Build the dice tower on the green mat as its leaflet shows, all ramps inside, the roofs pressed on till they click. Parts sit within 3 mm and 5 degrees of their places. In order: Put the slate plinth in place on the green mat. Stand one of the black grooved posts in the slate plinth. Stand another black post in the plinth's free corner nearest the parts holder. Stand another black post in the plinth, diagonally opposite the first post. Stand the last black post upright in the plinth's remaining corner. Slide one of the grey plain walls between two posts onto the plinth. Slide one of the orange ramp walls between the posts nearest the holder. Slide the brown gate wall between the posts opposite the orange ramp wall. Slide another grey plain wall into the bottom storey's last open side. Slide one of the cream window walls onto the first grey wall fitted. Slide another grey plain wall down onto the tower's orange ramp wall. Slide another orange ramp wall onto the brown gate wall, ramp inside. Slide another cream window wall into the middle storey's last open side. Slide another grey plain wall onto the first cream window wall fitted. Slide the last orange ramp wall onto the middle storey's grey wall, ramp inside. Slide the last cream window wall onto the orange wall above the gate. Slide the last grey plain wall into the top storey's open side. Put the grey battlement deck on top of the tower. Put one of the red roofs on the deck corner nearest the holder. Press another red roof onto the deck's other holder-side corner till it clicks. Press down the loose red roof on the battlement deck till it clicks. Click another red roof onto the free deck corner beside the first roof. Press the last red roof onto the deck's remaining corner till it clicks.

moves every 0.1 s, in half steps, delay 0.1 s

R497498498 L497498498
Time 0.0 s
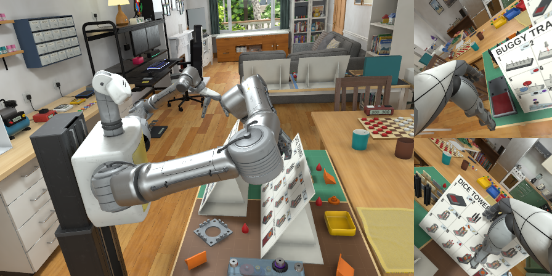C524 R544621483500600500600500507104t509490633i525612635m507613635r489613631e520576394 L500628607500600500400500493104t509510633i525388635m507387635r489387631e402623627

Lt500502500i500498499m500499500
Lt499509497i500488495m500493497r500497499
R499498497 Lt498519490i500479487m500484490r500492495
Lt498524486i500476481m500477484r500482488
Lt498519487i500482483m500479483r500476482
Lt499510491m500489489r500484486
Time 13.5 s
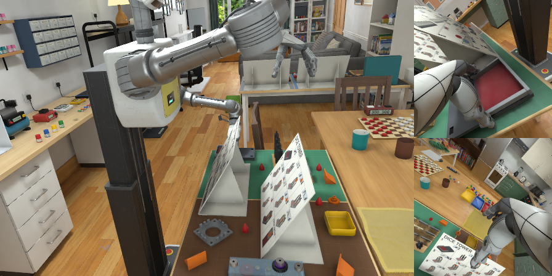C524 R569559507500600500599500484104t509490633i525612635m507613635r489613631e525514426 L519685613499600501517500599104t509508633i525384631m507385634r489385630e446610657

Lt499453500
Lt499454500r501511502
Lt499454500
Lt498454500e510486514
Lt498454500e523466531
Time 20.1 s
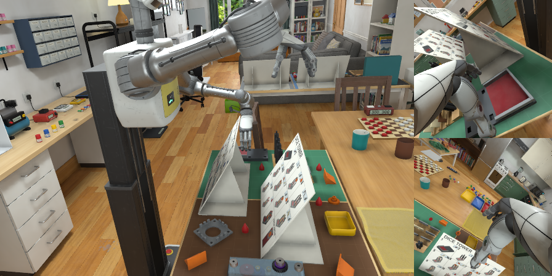C524 R569559507500600500599500484104t509490633i525612635m507613635r489613631e525514426 L536672611502600499515501599104t508519628i525378630m507378630r489377625e464600665

L497498498i500502501r499501501
Lt500497502i501504502m500502501r499516503
Lt501493504i501507504m500506503r498552496
Lt501491505i501507504m500508505r500573465
Li500506503m500507504r501555449
Lt500497501r502522459
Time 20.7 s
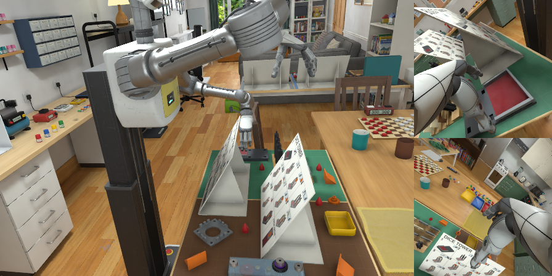C524 R569559507500600500599500484104t509490633i525612635m507613635r489613631e525514426 L536672610502600499515501599104t509512632i526385634m506385634r488447605e463600665

Lr501504483
Lr501501493
L499496497t501496501i500501500m500502500r500500495
L508480491t501493501i500504500m500505500r500499496
L518458483t502490501i500507500m500508500
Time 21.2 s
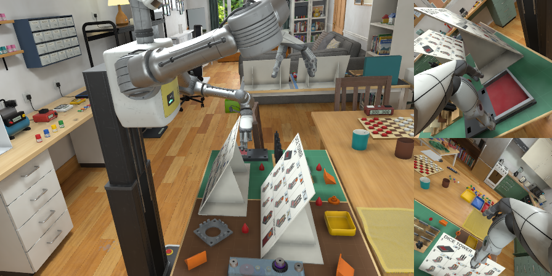C524 R569559507500600500599500484104t509490633i525612635m507613635r489613631e525514426 L536672610502600499515501599103t509508633i525389635m506389635r489457573e464600665

L532432473t502490500i500509500m500510500
L544410464502498501500t502490500i500509500m500510500
L549400461t502490500i500509500m500510500
L549398461t502490500i500510500m500510500
L549396461t502489500i500510500m500511500
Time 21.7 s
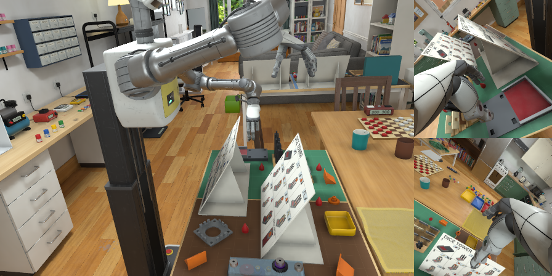C524 R569559507500600500599500484104t509490633i525612635m507613635r489613631e525514426 L547650602501600500514500599071t512491634i525404635m506405635r489456572e478594666

L551398459t502489500i500511500m500511500
L553414444t502491500i500511500m500511500e584494473
L553438425t501493500i500511500m500506500
L543466404499498502500t500499500i500505500m501505500
L532486388t500498500i500503500m501504500
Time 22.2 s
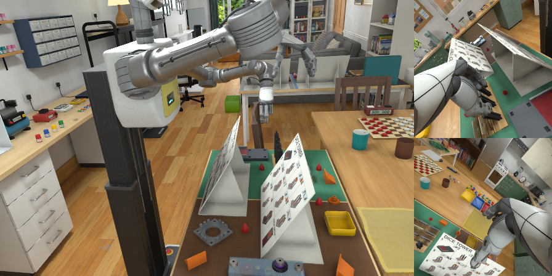C524 R569559507500600500599500484104t509490633i525612635m507613635r489613631e525514426 L562629587501600500514500599040t514477634i525422635m506420635r489456572e500593658

L521496380500498500500t500494499i500504499m500504499r500500499
L515498378t500501500i500501500m499500500r500501500
L512504379t500501500m499500500r500501500
L512510382t501487497i499506499m500507498r500500498e557536413
L508540414t500501500i500499500m501500500r500499500e529540430
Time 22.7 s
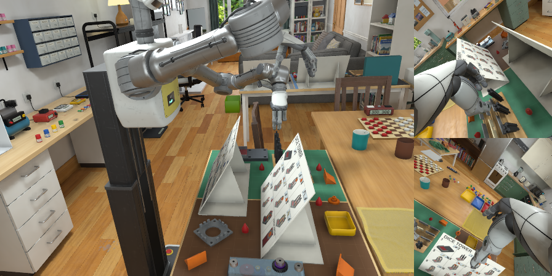C524 R569559507500600500599500484104t509490633i525612635m507613635r489613631e525514426 L568629555500600501513499599036t514475634i525424635m506423635r489457571e518601638

L502574461t499503501e495542461
L497576491i501496501r500500501
L496556500
L494530501
L496510500
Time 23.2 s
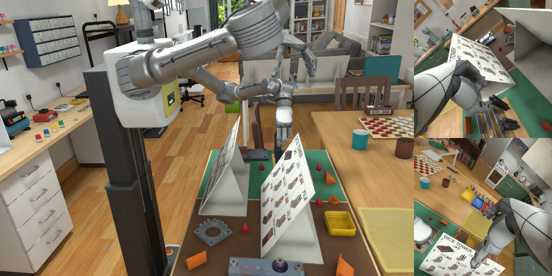C524 R569559507500600500599500484104t509490633i525612635m507613635r489613631e525514426 L569644546500600500512500599036t514475634i526423636m507423635r489457571e516609632

hold
hold
L499508502502498501500
L498518503502496501500
L497526501500496500500
